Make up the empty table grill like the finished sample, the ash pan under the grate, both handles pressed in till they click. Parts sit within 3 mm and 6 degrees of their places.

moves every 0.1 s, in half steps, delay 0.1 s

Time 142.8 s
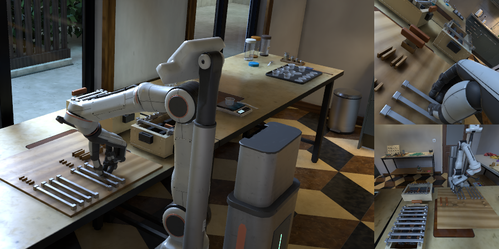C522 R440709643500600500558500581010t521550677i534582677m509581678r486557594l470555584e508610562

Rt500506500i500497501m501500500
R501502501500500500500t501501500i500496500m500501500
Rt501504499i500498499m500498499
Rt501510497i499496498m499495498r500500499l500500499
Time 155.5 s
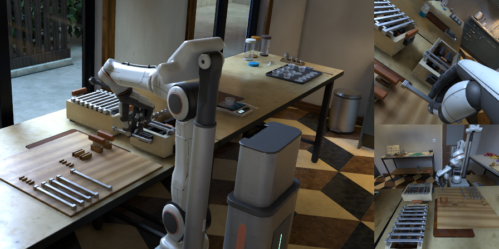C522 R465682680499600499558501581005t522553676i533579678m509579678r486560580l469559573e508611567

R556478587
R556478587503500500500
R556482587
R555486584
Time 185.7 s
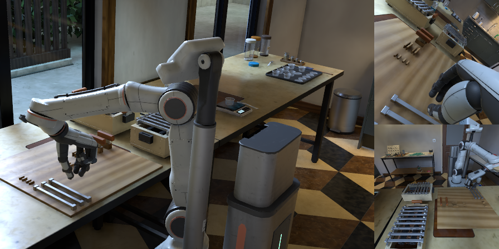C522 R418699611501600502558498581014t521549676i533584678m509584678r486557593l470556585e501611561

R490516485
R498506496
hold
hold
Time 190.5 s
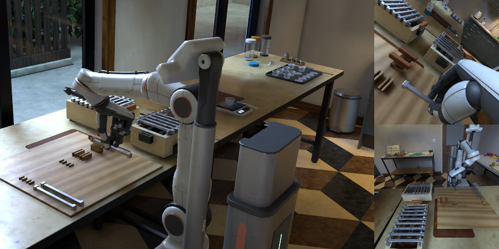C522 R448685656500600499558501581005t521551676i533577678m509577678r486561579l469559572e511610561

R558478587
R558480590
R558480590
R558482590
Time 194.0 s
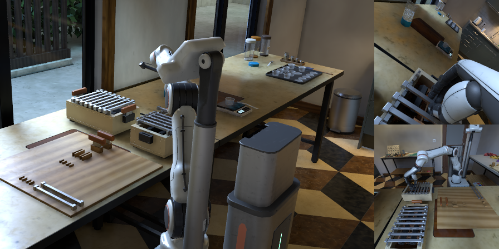C522 R502682736502600501557498582005t521551676i534577678m509577678r486561579l469559572e505623604

R500506497
R500506497
R500506497
R500506497
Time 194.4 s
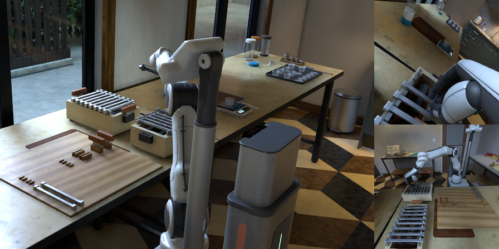C522 R502684736502600501557498582005t521551676i534577678m509577678r486561579l469559572e505623604

R500506497
R500504497
hold
hold
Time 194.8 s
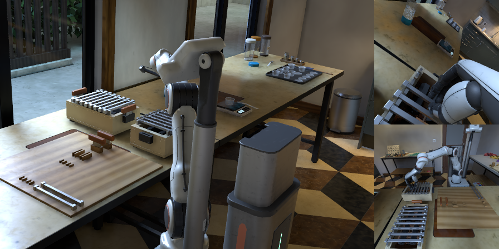C522 R502685736502600501557498582004t521552676i534578678m509578678r486561579l469559572e505623604

R501498499t501508498i499496499m500495498
R501498501t500499500i500499500m500499500
R503498503i500501500m500501500
R503494503t500499500i500502500m500502500
R503476500t500499500i500503500m500503500
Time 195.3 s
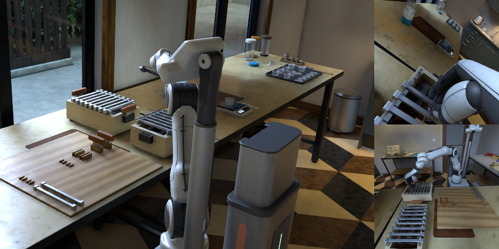C522 R503685737502600501557498582007t521549676i534578679m509578678r486561579l469559572e505623605

R500456497t500499500i500504500m500504500
R492450488t500498499
R481460471t500499500i500505500m500504500r500498506l501498505
R468472449t501501501i500503500r500498505l500498505
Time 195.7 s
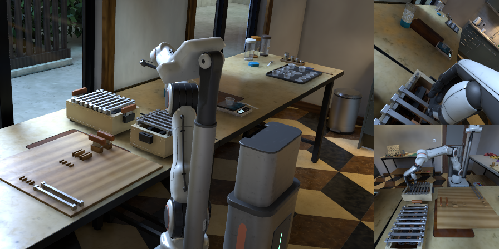C522 R502677736502600501557498582013t521548676i534582679m509582678r486561579l469559572e505622603

R456482429t501501501r500497509l501497508
R447492416r500499506l500499505
R443498412r499500505l500500504
R443502412r500500503l501500502
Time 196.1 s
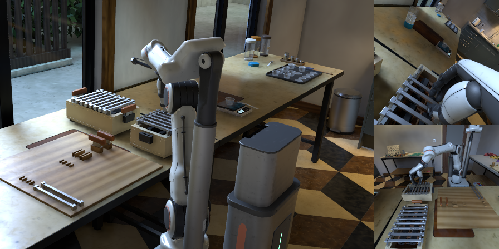C522 R491674720502600502557497582015t521548677i534585679m509584678r486558589l469556580e505616588

R444506410r500500503l501500502
R443508409l501500502
R442508410r500499502l500500502
R443510412r500499502
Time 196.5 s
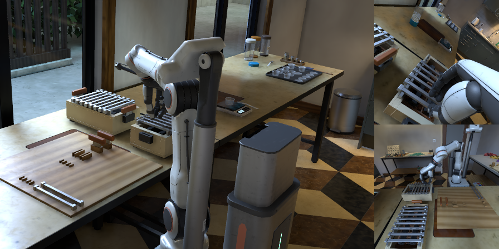C522 R479675701502600503557497582015t521548677i534585679m509584678r486558592l469556583e506612574

R443512412l501499501
R444512413
R443514412
R443514412
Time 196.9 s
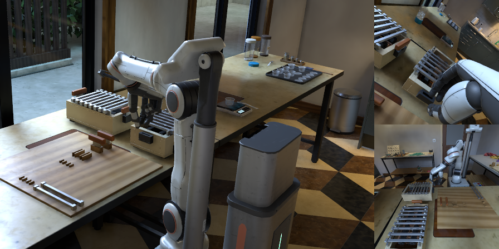C522 R466678683502600503557497582015t521548677i534585679m509584678r486557594l470555584e509610565

R442516413496500502500
R442516413
R444518413
R444518413
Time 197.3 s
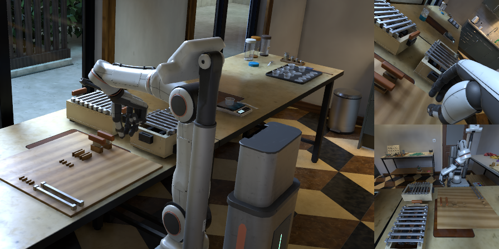C522 R453682663502600502558497582015t521548677i534585679m509584678r486557594l470555584e512610560

R443518414497500503500
R443518414
R443520412
R443522414
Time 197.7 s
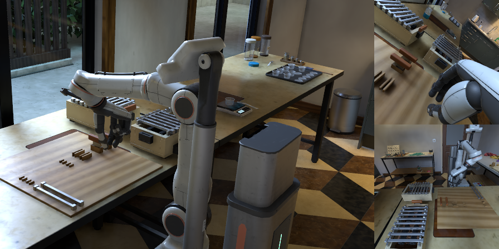C522 R441686645501600503558497582015t521548677i534585679m509584678r486557594l470555584e512610559

R442524413
R443524414
R443524414496502502500
R443526414
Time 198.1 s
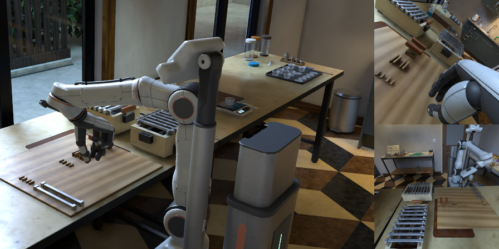C522 R428691626501600503558497581015t521548677i534585679m509584678r486557594l470555584e507610560

R446526417496500502500
R449528420
R454528430
R464528448
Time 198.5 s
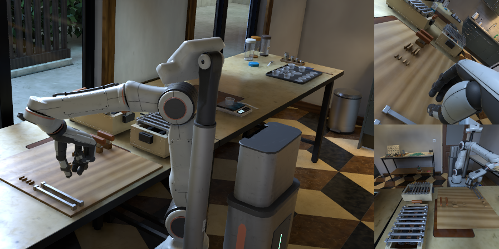C522 R416697609501600502558498581015t521548677i534585679m509584678r486557594l470555584e499611560

R478524465
R490514485
R498504496
hold
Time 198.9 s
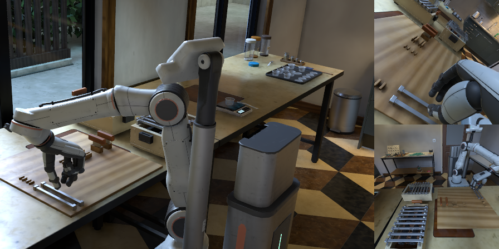C522 R412701602500600501558499581015t521548677i534585679m509584678r486557594l470555584e496612560

hold
hold
hold
hold
R502500504
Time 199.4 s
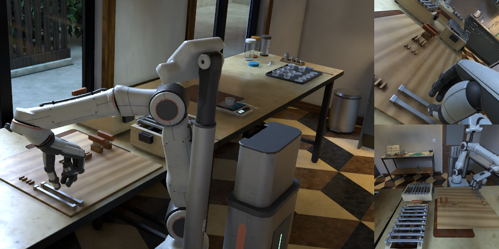C522 R412701602500600501558499581015t521548677i534585679m509584678r486557594l470555584e496612560

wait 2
R503498500
hold
R501508501
R499524501
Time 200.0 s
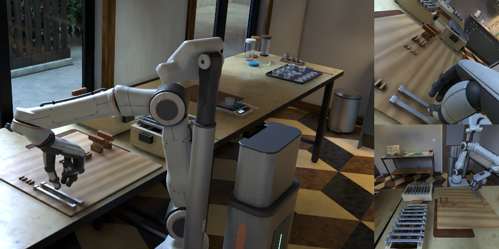C522 R412701603500600501558500581015t521548677i534585679m509584678r486557594l470555584e496612560

R500534500
R500534500
R501524501
R503510500
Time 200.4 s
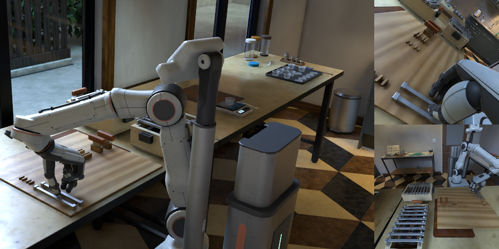C522 R411708603500600501558499581014t522549676i534585679m509584678r486557594l470555584e493612561

hold
hold
Ri499496499m500496499
Ri500493499m500494499
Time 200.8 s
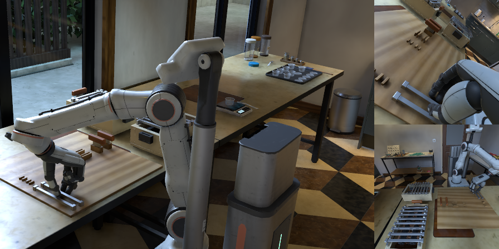C522 R411709603500600501558500581013t522549676i534584678m509584678r486557594l470555584e493612561

Ri500494500
Ri500496500m500496500
Ri500495500m500496500
Rt500502500i499498500m500499500
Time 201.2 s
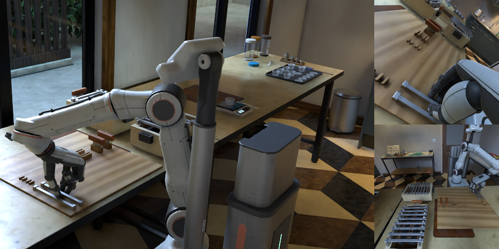C522 R411709603500600501558500581008t522549677i534578678m509578678r486557594l470555584e494612561

Rt500509497i499496498m500498498r500500497l500501498
Rt501516495i498494497m500495497r500500496l501500496
Rt501518494i498492496m499494496r500500496l501501496
Rm499493497r500500496l501501496
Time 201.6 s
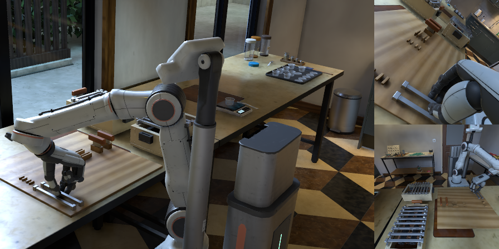C522 R411709603500600501558500581005t522551676i534577678m509578677r486557590l470556581e493612561

Rt501516495r500500496l501501496
Rr500500496
Rr500501496l500501497
R501496501r499501496l500501497
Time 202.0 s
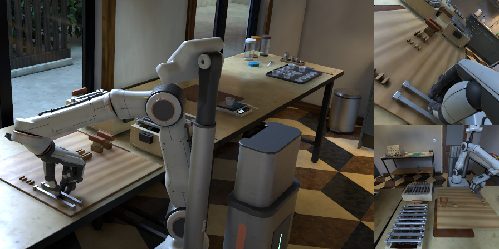C522 R411709603500600500558500581005t522551676i533577678m508578677r486557585l470557577e493612561

R501476501
R503454503r499501497l500501497
R512448517
R524456536
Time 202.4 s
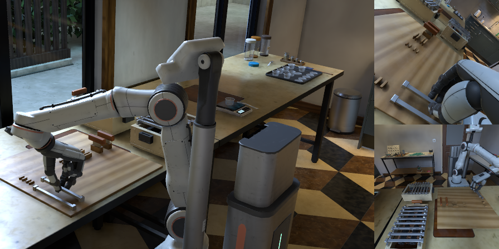C522 R412701604500600501558500581005t521551676i533577677m508578677r486558581l469559573e496612560

R539462558r500502498l500501499
R552464576
R558468584500500500500
R560470588
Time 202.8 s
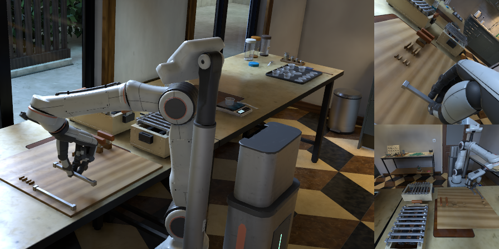C522 R423694619500600500558500581005t521551676i533577677m509578677r486560580l469560572e505610561

R560472588
R560472588
R560474591
R560476591
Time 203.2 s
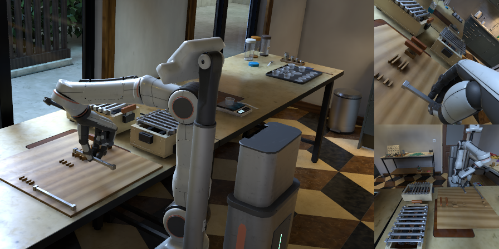C522 R436688638500600499558501581005t521551676i533577677m508578677r486560580l469560572e511610560

R560476591
R561476593
R561480590
R561480590
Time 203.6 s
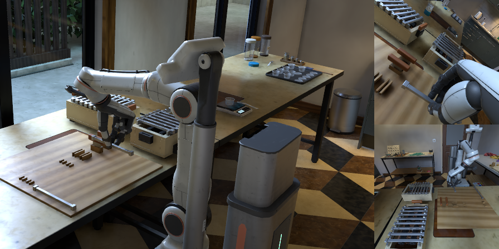C522 R449684658500600499558501581005t521551676i533577678m508578677r486560580l469560572e511610561

R560480591
R560480591
R561480593
R560482591
